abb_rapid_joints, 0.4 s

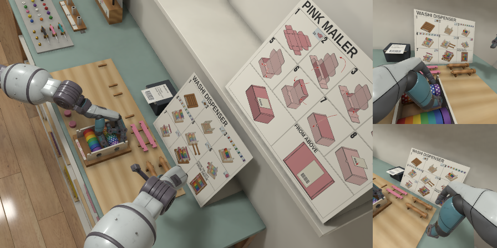R joints 106 61 -93 93 89 -40 26, 805 -298 184, -7 32 -94, 98 20 0, 48, tips 21 13 153, 22 107 155, 8 54 93. L joints 58 34 -49 101 38 -48 66, 754 -2 56, 2 -63 -77, -100 -4 0, 25, tips 22 -26 154, 23 -88 155, 9 -56 79. Torso joints 475. Base. Camera 403 -839 1388, 39 48 -79, 88 -45 16
T_ROB_R: MoveAbsJ [105.7,60.9,-92.7,92.5,88.6,-39.9,25.7], vmax, fine, tool0;
T_ROB_R: g_MoveTo 47.6;
T_ROB_R: Set_thumb [21.4,12.8,153.0];
T_ROB_R: Set_index [21.7,107.3,154.6];
T_ROB_R: Set_middle [8.2,54.2,93.2];
T_ROB_L: MoveAbsJ [57.6,33.6,-48.8,101.0,37.7,-48.0,65.8], vmax, fine, tool0;
T_ROB_L: g_MoveTo 25.4;
T_ROB_L: Set_thumb [22.4,-26.1,153.6];
T_ROB_L: Set_index [22.8,-88.1,154.6];
T_ROB_L: Set_middle [8.8,-55.6,79.1];
Set_torso [474.9];
Set_base [0.0,0.0,0.0];

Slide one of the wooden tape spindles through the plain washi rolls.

T_ROB_R: MoveAbsJ [100.1,53.7,-95.3,87.4,72.5,-33.0,45.4], vmax, fine, tool0;
T_ROB_R: g_MoveTo 25.0;
T_ROB_R: Set_thumb [21.3,27.9,153.1];
T_ROB_R: Set_index [21.7,89.3,154.5];
T_ROB_R: Set_middle [8.1,54.2,93.3];
T_ROB_L: MoveAbsJ [60.7,36.6,-47.7,105.5,40.3,-54.8,65.9], vmax, fine, tool0;
T_ROB_L: g_MoveTo 28.7;
T_ROB_L: Set_thumb [21.4,-23.5,153.6];
T_ROB_L: Set_index [21.8,-92.4,154.7];
T_ROB_L: Set_middle [8.8,-54.4,91.4];
Set_torso [476.5];
Set_base [0.0,0.1,0.0];
